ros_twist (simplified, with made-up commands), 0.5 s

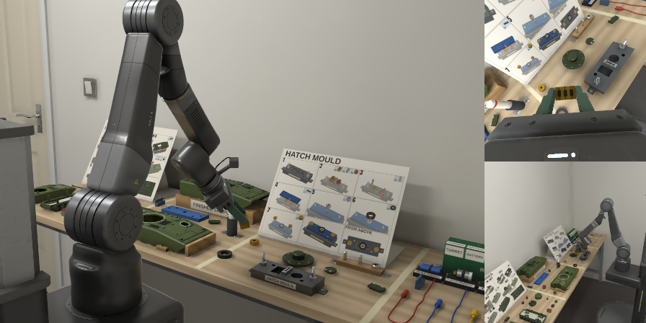R 508 13 137, 58 -33 -74, -64 -75 -17, 39. Base. Camera -489 -840 593, 74 64 -22, 66 -75 2

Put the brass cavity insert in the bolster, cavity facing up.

twist: {linear: {x: -0.010, y: -0.138, z: -0.033}, angular: {x: 0.06, y: 0.17, z: -0.70}}
gripper: {position: 0.029}
cmd_vel: {linear: {x: 0.000, y: 0.000}, angular: {z: 0.000}}
